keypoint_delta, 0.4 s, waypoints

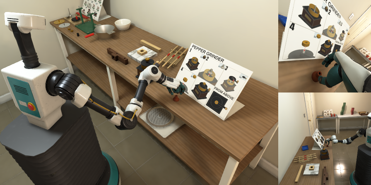R 169 849 975, 24 97 2, 96 -23 -13, 38, tips 15 21 125, 24 73 125, 7 73 125, -10 40 66, -21 39 60. Base. Camera 909, -5 65 76, 100 7 0

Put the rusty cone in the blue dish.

R498530500501500499501500499t500500500i500500500m500501500r500500499l500500500 B500500500
